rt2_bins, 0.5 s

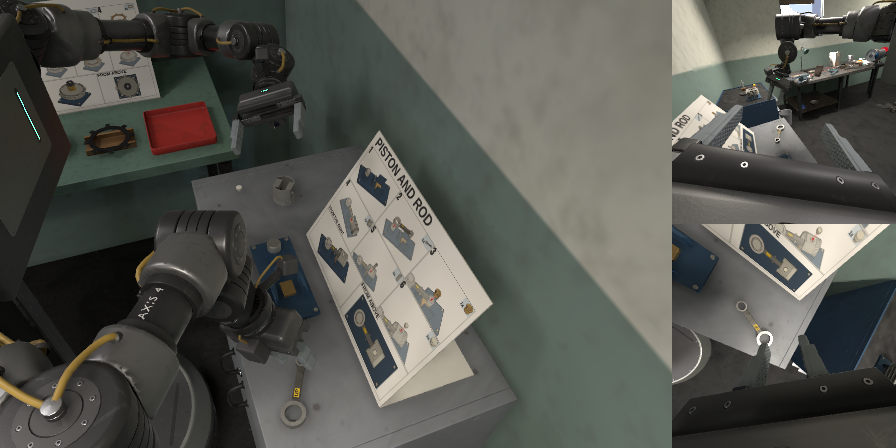R 540 -271 182, 42 -4 -90, 79 -46 39, 40. L 506 104 296, -7 -100 -7, -93 9 -35, 110. Camera 537 -639 898, 9 66 -75, 99 -9 4

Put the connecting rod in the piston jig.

0 131 140 70 94 188 148 163 128 128 128 128 128 128 0
